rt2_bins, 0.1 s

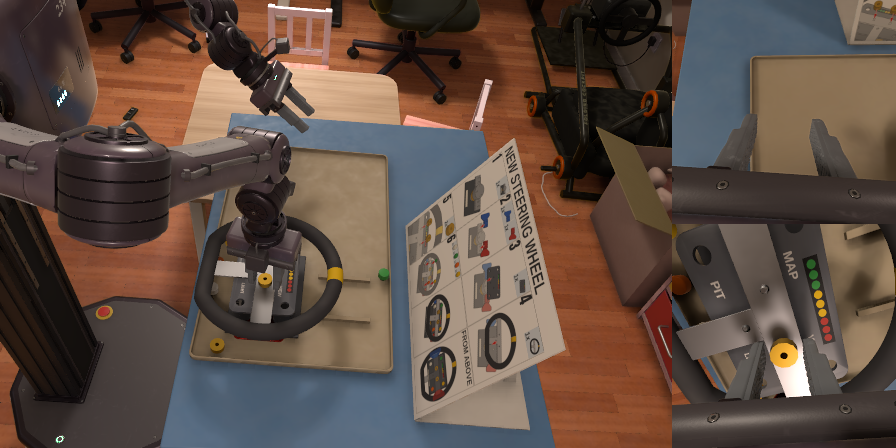R 440 -131 95, 0 0 -100, 98 -21 0, 34. L 479 263 132, 74 -11 -66, -14 -99 0, 48. Base. Camera 520 -713 919, 3 66 -75, 100 4 8

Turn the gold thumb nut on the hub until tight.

0 128 128 128 128 128 119 255 128 128 128 128 128 128 144 128 128 128
